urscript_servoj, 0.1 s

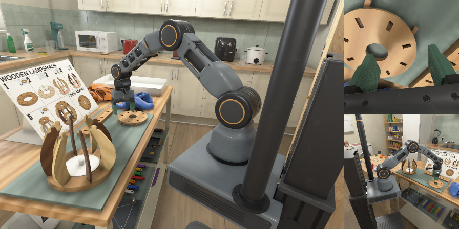R joints 1 47 80 1 55 21, 601 -11 75, -2 1 -100, 38 93 0, 76. Torso joints 542. Base. Camera -100 600 466, 51 -76 -41, -81 -58 6
servoj([0.0225, 0.8159, 1.3914, 0.0098, 0.9512, 0.3583])
rq_move(50)
set_torso([0.542])
set_base([0.000, 0.000, 0.0000])

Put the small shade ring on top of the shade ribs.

servoj([0.0294, 0.8551, 1.3873, 0.0000, 0.9075, 0.3574])
